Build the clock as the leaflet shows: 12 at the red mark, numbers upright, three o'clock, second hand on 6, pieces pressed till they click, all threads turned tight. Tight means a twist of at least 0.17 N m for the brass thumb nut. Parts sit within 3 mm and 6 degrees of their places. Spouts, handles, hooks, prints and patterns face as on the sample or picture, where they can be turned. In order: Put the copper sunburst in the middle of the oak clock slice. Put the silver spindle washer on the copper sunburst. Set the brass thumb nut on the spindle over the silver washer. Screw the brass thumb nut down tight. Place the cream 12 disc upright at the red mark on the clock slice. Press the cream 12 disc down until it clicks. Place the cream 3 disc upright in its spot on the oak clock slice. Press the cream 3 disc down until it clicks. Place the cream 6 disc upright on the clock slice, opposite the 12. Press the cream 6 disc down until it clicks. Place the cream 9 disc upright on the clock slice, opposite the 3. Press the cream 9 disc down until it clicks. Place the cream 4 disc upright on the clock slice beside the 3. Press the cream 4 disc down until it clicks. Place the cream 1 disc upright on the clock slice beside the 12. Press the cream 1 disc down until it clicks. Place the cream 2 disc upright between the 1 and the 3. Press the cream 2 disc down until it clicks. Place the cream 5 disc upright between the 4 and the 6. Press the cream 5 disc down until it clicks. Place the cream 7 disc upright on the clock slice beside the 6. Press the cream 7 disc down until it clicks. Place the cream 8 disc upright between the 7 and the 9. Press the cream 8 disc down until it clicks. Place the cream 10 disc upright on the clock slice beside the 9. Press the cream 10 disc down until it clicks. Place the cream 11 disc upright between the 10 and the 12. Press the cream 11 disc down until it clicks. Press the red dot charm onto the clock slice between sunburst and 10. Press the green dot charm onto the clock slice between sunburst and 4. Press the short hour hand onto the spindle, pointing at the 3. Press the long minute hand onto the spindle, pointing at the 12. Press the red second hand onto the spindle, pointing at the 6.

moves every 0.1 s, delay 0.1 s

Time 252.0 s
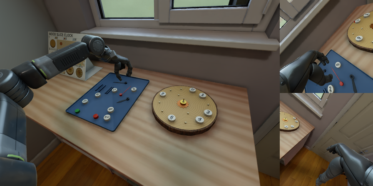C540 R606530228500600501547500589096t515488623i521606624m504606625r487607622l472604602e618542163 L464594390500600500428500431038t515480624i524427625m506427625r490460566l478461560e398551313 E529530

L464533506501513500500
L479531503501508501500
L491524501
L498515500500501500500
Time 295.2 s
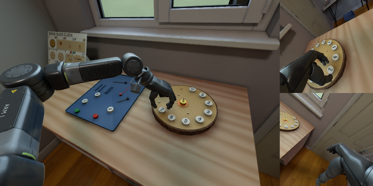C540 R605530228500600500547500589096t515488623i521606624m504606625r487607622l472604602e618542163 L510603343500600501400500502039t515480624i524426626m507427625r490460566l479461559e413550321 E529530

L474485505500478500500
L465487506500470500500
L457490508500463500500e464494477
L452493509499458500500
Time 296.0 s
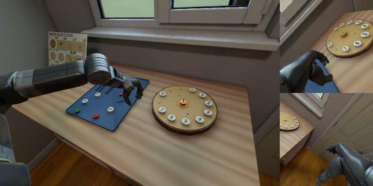C540 R606530228500600501547500589096t515488623i521606624m504606625r487607622l472604602e618542163 L479597349500600500442501419039t515480624i524426626m506427625r490460566l479461559e390549306 E529530

L451507510500456500500
L452511509500456500500
L456517508499460501500
L461521508499465501500
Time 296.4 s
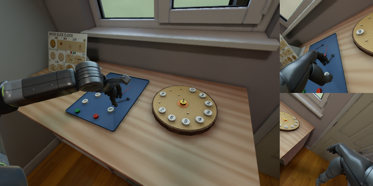C540 R606530228500600501547499589096t515488623i521606624m504606625r487607622l472604602e618542163 L459600353501600501500501400039t515480624i524426626m506427625r490460566l479461559e384553301 E529530

L473524506499476501500e499501501
L485523503500486501500
L494515501500494501500
L498508499
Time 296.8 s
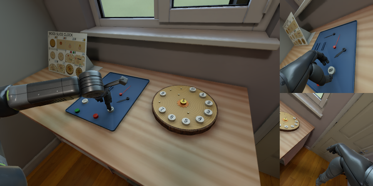C540 R605530228500600501547499589096t515488623i521606624m504606625r487607622l472604602e618542163 L449609354500600500530500405039t515480624i524426626m506427625r490460566l479461559e383554300 E529530

hold
hold
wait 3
L501500500
hold
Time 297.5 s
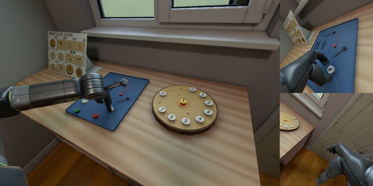C540 R605530228500600501547499589096t515488623i521606624m504606625r487607622l472604602e618542163 L449610354500600500531500405039t515480624i524426626m506427625r490460566l479461559e384554300 E529530

hold
hold
L500499500
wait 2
L500501500
L499503501
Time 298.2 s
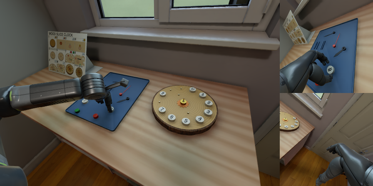C540 R605530228500600501547499589096t515488623i521606624m504606625r487607622l472604602e618542163 L449611354500600500531500405039t515480624i524426626m506427625r490460566l479461559e384554301 E529530

L499507501
L499509500t500498500i500503500m500503500
L500508500t500496500i500506500m500505500
L500505500i500506500m500505500
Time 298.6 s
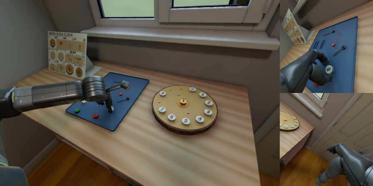C540 R605530228500600501547499589096t515488623i521606624m504606625r487607622l472604602e618542163 L449614354500600500531500405036t515479624i524428626m506428625r490460566l479461559e384554301 E529530

L500502500t500496500i500506500m500505500
Lt500496500i500506500m500505500
Li500506500m500505500
Lt500501500i500501500m500502500
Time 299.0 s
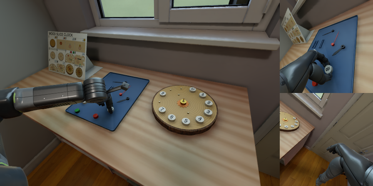C540 R605530228500600501547499589096t515488623i521606624m504606625r487607622l472604602e618542163 L449615355500600500531500405026t515476624i524435626m506434626r490460566l479461559e384555301 E529530

Lt500495499i500502499m500501499
Lt501489498i499504498m500503498r500500497l500499498
Lt501485497i499506498m500505498l500500497
Lt501487497r500500497
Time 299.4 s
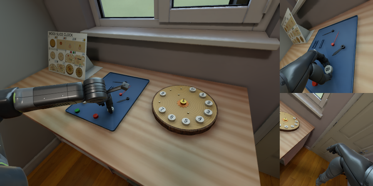C540 R605530228500600501547499589096t515488623i521606624m504606625r487607622l472604602e618542163 L449615355500600500531500405025t515475624i524436625m507435625r490460564l479461558e384555301 E529530

Lt501487497i499508498m499506498r500500497l501500498
L500498500r500500497l501499498
L500497500r500500497l501499498
L500491500
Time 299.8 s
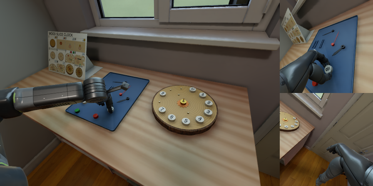C540 R605530228500600501547499589096t515488623i521606624m504606625r487607622l472604602e618542163 L449615355500600500531500405024t515474624i524436625m506435625r490460561l479460555e384555301 E529530

L500482499500501500500r500500497l500500498
L507474500500508500500
L517471500500520499500
L527472500500531500500r499499498l500499498
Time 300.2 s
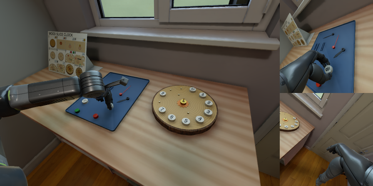C540 R605530228500600501547499589096t515488623i521606624m504606625r487607622l472604602e618542163 L453606355500600500518500402024t515474624i524436625m506435625r491460558l479460553e383554300 E529530

L533478500500538500500
L537484501500542500500
L538488501500543499500r500498499l500499499e505493506
L538491501500544499500e508491509
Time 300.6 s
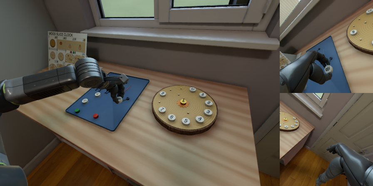C540 R605530228500600501547499589096t515488623i521606624m504606625r487607622l472604602e618542163 L467599355500600500462499408024t515474624i524436625m506435625r490459556l478459551e385552301 E529530

L537494501500543499500
L538496501500544499500
L538497501500544499500
L538499500500544500500
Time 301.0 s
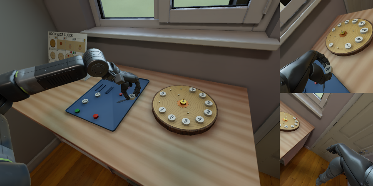C540 R605530228500600501547499589096t515488623i521606624m504606625r487607622l472604602e618542163 L483596356500600499415500447024t515474624i524436625m506435625r490458556l478458551e392549308 E529530

L537500500500543500500
L537502500500543499500e541499526
L537504501500544499500
L536506500500542499500
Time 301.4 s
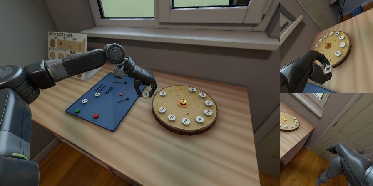C540 R605530228500600501547499589096t515488623i521606624m504606625r487607622l472604602e618542163 L498598356499600499400499506024t515474624i524436625m506435625r490458556l478458551e410549320 E529530

L533508499500538499500
L525512499501530499500
L515516500501519500500
L506515500501510500500e516505504
